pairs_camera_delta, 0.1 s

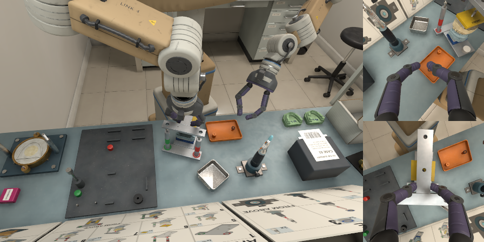R 13 2 634, 5 38 92, 96 23 -14, 24, tips 0 -21 145, 0 20 146. L 210 -24 707, -41 88 22, -81 -47 35, 12, tips 0 15 146, 0 -14 147. Base. Camera 630, 4 -63 -78

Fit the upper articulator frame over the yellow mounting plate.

R: position x=+0 y=+1 z=+2 rotation rx=-0.1 ry=+0.2 rz=+0.1 grip=-15 thumb thumb_x=+0 thumb_y=+19 thumb_z=-8 index index_x=+0 index_y=-27 index_z=-12 | L: position x=+0 y=+0 z=+0 grip=-1 thumb thumb_x=+0 thumb_y=+0 thumb_z=+0 index index_x=+0 index_y=-1 index_z=+0 | base forward=+0 left=+0 turn_left=+0.0
